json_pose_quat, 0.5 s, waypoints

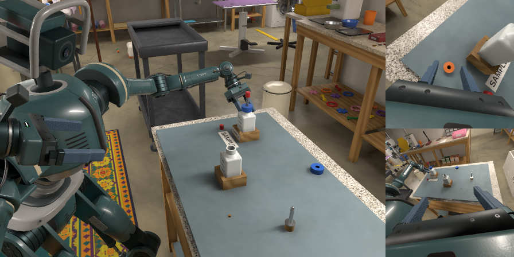R 263 -204 385, 57 71 -41, 77 -64 -5, 110. L 505 593 63, 55 -34 -76, -52 -86 0, 53. Base. Camera 601 -647 703, -23 83 -50, 97 25 -3
{"right": {"position": [0.263, -0.204, 0.385], "rotation": [0.250, -0.766, -0.342, -0.483], "gripper": 0.110}, "left": {"position": [0.505, 0.593, 0.063], "rotation": [0.094, 0.904, -0.251, 0.332], "gripper": 0.053}, "base": [0.000, 0.000, 0.000]}

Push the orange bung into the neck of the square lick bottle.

{"left": {"position": [0.514, 0.585, 0.037], "rotation": [0.094, 0.904, -0.252, 0.332], "gripper": 0.041}}
